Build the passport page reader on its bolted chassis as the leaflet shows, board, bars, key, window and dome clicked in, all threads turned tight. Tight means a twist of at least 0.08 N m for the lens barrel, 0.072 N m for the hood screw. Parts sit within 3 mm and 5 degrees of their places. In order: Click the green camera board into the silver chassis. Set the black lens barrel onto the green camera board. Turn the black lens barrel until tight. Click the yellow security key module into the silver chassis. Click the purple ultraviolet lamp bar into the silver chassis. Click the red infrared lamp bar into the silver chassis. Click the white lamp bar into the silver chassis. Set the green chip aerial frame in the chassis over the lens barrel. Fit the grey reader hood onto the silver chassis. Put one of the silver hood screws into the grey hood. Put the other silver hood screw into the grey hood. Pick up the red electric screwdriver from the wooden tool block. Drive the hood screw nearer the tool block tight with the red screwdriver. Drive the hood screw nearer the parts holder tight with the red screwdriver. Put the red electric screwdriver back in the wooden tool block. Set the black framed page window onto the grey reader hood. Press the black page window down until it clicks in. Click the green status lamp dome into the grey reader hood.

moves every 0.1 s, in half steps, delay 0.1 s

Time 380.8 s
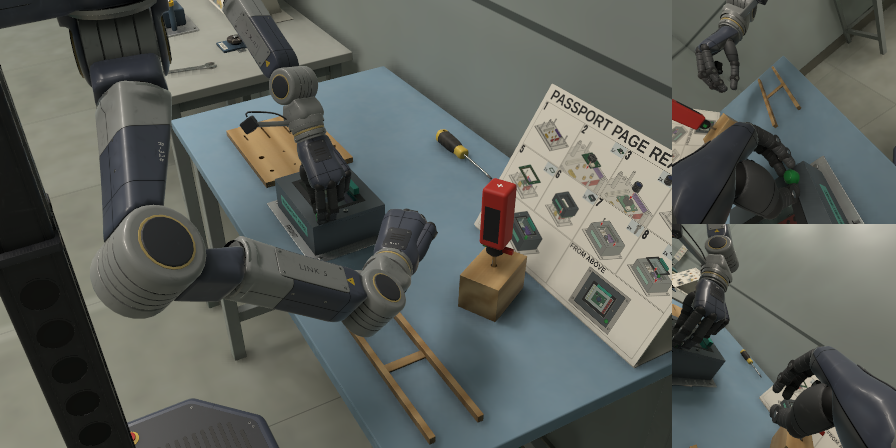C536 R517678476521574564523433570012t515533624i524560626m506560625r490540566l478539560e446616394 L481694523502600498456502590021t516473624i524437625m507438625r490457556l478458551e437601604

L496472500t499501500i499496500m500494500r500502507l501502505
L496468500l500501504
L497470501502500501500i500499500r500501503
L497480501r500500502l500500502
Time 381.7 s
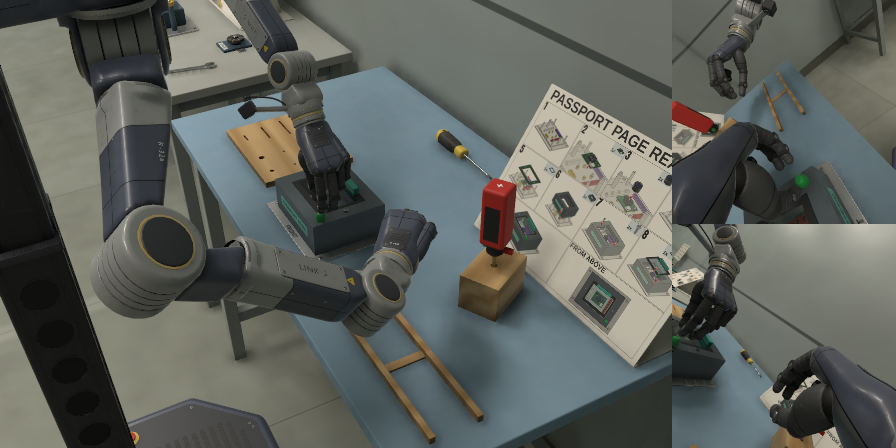C536 R517678476521574564523433570012t515533624i524560626m506560625r490540566l478539560e446616394 L481687523501600499456502590027t515475624i524433625m507432625r490460566l478460559e437595605

L460470516482500492500
L445456528473500487500
L434446534468500484500
L432444534468500484500
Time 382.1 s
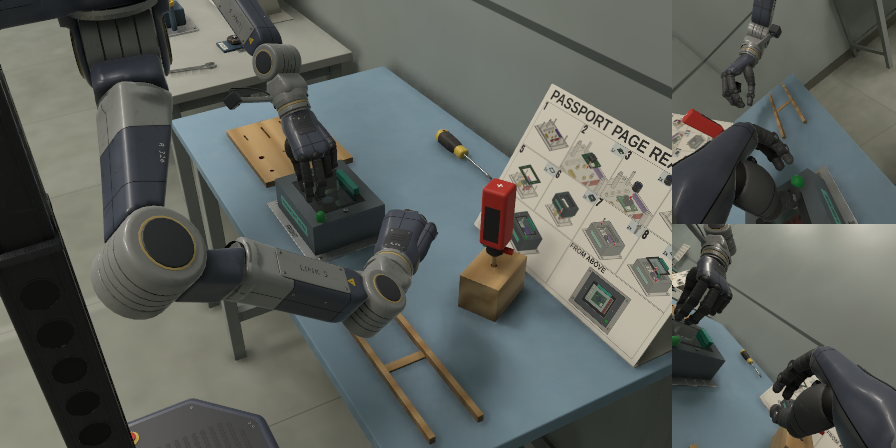C536 R517678476521574564523433570012t515533624i524560626m506560625r490540566l478539560e446616394 L473680527509598484456519588027t515475624i524433625m507432625r490460566l479461560e416602619

L435446529469502486500
L449454521473502487500
L464466514480500491500
L480484507490500497500
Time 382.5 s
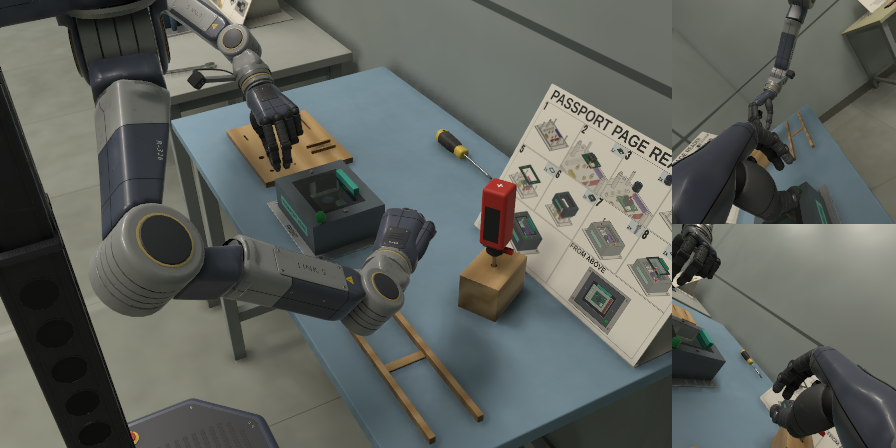C536 R516677476521574563523433571012t515533624i524560626m506560625r490540566l478539560e446616394 L461668532520591463460542582027t515475624i524433625m507432625r490460566l479461560e385617622

hold
L498500499499502502500
hold
L497500501
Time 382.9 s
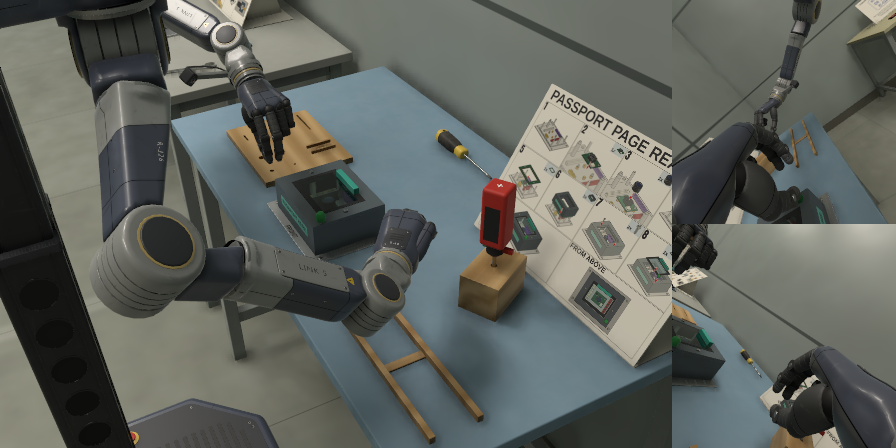C536 R517678476521574563523433570012t515533624i524560626m506560625r490540566l478539560e446616394 L460667532520590461460544581027t515475624i524433625m507432625r490460566l479461560e383617622

hold
hold
hold
hold
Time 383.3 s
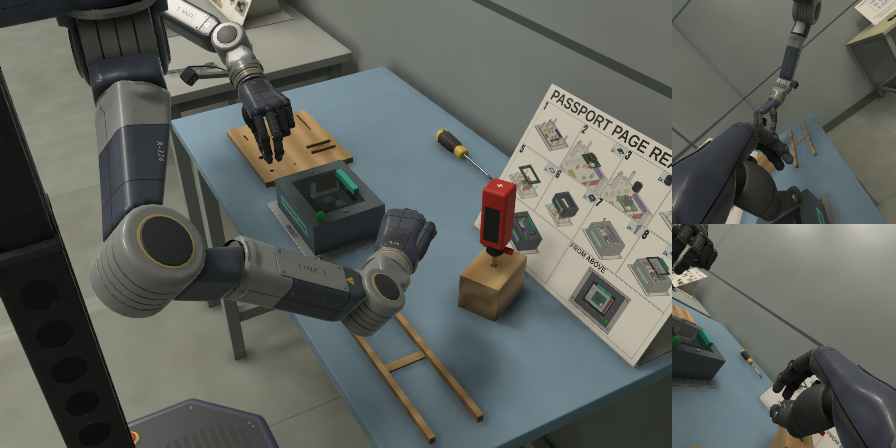C536 R516678476521574563523433570012t515533624i524560625m506560625r490540566l478539560e446616394 L460667532520590461460544581027t515475624i524433625m507432625r490460566l479461560e383618622

hold
hold
hold
hold
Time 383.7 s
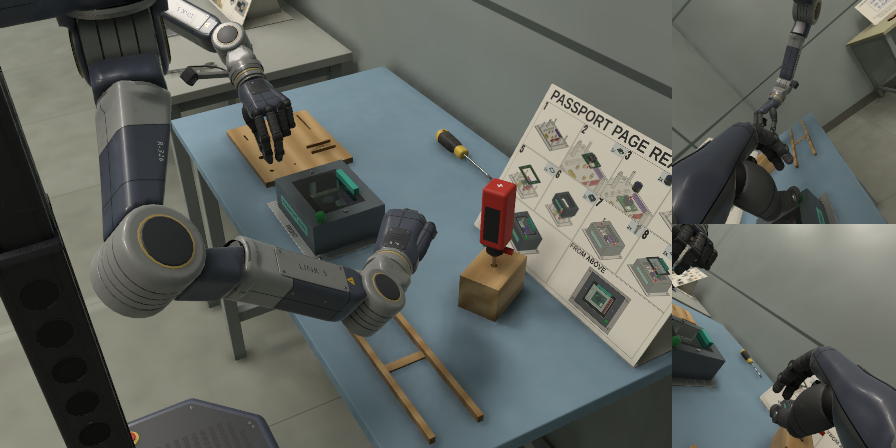C536 R516678476521574563523433571012t515533624i524560626m506560625r490540566l478539560e446616394 L460667532520590461460544581027t515475624i524433625m507432625r490460566l479461560e383618622

hold
hold
hold
hold
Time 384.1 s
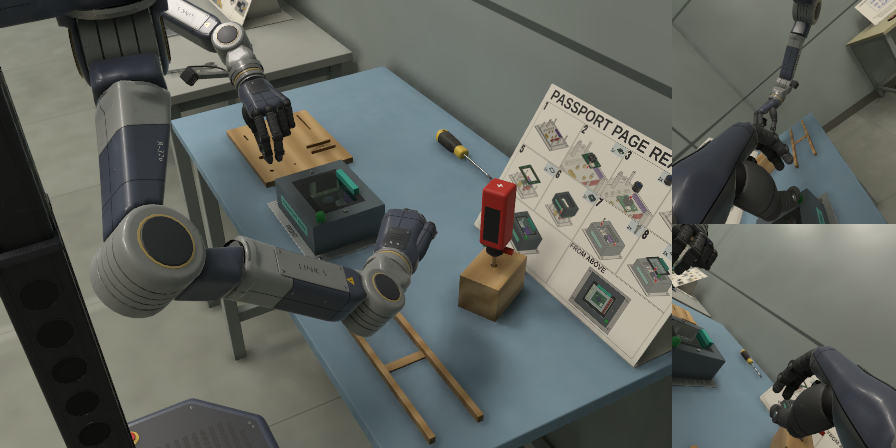C536 R516678476521574563523433570012t515533624i524560626m506560625r490540566l478539560e446616394 L460667532520590461460544581027t515475624i524433625m507432625r490460566l479461560e383618622

done
